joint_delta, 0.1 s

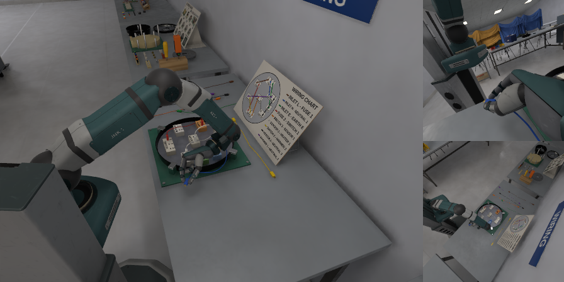R joints 52 60 83 104 -109, 238 -291 94, -85 17 -50, 20 98 0, 1, tips 17 36 125, 16 60 125, 7 45 63. Torso joints 625. Base. Camera -344 -400 766, 76 3 -65, 4 -100 0

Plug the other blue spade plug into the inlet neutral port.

R418470494520479499t500512496i501487496m500500500 B500500500
